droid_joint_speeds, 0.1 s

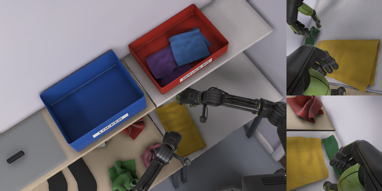R joints 56 28 -56 87 46 -60 8, 601 -82 102, 16 -2 -99, 78 62 11, 33, tips 15 23 124, 21 71 126, 4 71 125, -13 71 122, -27 74 109. L joints 82 44 -98 110 69 -44 16, 465 78 97, 3 2 -100, -56 83 0, 38, tips 15 -20 124, 21 -73 125, 4 -73 125, -13 -74 122, -28 -75 109. Torso joints 407. Base. Camera 51 321 1932, 36 -13 -92, -55 -83 -10

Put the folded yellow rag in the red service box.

[-0.07, 0.01, 0.05, 0.10, -0.12, -0.09, 0.31, 0.42, 0.000, -0.076, 0.000, 0.000, 0.071, 0.000, 0.000, 0.075, 0.000, 0.000, 0.070, 0.000, 0.000, 0.060, 0.000, -0.04, -0.04, 0.05, -0.07, -0.12, -0.05, 0.31, 0.38, 0.000, 0.061, 0.000, 0.000, -0.061, 0.000, 0.000, -0.060, 0.000, 0.000, -0.059, 0.000, 0.004, -0.055, 0.000, 0.000, 0.000, 0.000, 0.00]
